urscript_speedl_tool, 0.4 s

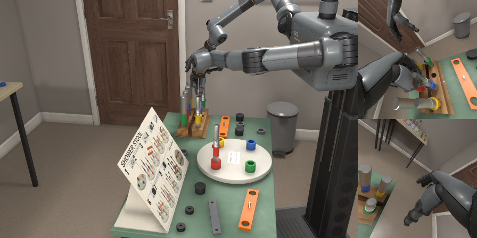R 84 680 1870, 0 100 1, -93 0 36, 96, tips 17 -13 122, 29 106 123, 6 107 125, -18 107 121. L 84 712 1649, 0 100 0, 16 0 -99, 11, tips 16 -35 123, 25 -63 124, 6 -62 124, -13 -41 61. Base. Camera 916, -1 46 89, 100 3 0

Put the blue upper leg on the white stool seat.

speedl(in_tool([0.000, 0.000, 0.000, 0.00, 0.00, 0.00]), a=5) # right
rq_move(0) # right
set_thumb([0.000, 0.000, 0.000]) # right
set_index([0.000, 0.000, 0.000]) # right
set_middle([0.000, 0.000, 0.000]) # right
set_ring([0.000, 0.000, 0.000]) # right
speedl(in_tool([0.030, 0.044, -0.194, -0.01, -0.01, 0.17]), a=5) # left
rq_move(255) # left
set_thumb([0.005, -0.019, -0.015]) # left
set_index([-0.003, 0.013, -0.008]) # left
set_middle([0.000, 0.011, -0.009]) # left
set_ring([0.000, -0.003, -0.009]) # left
set_base([0.000, 0.000, 0.000])
